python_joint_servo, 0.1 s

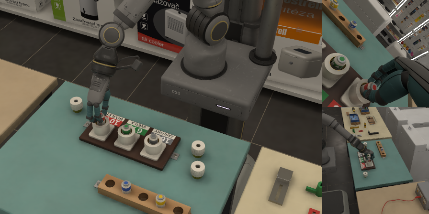R joints 29 6 1 122 43 24 -63, 454 -140 925, 0 0 -100, 100 0 0, 14, tips 14 24 105, 19 49 106, 4 52 105. Torso joints 499. Base. Camera 1153 365 1775, -65 -31 -69, -43 90 0
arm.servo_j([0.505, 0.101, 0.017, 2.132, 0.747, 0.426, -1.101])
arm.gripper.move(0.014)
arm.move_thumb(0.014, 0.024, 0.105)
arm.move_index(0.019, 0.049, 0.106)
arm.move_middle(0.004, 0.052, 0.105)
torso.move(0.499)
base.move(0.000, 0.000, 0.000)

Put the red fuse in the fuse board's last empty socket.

arm.servo_j([0.515, 0.123, 0.026, 2.143, 0.797, 0.402, -1.159])
arm.gripper.move(0.000)
arm.move_thumb(0.016, 0.039, 0.100)
arm.move_index(0.017, 0.039, 0.101)
arm.move_middle(0.004, 0.046, 0.103)
